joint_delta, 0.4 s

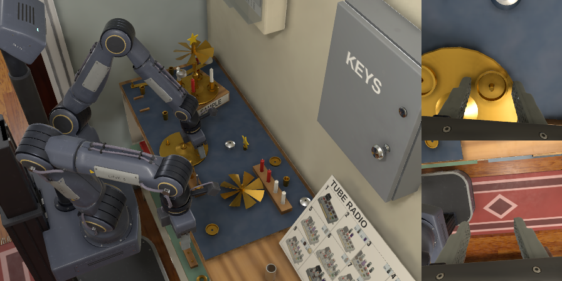R joints 40 -20 2 97 -15 91 -40, 211 -441 339, 0 0 -100, 0 -100 0, 55. L joints -32 44 -12 108 -28 31 46, 451 53 42, 17 0 -99, 0 -100 0, 51. Torso joints 498. Base. Camera 34 -1103 1386, 26 64 -73, 92 -40 -3

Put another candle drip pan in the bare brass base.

R498500507508501494510500 L500487505499502515492500
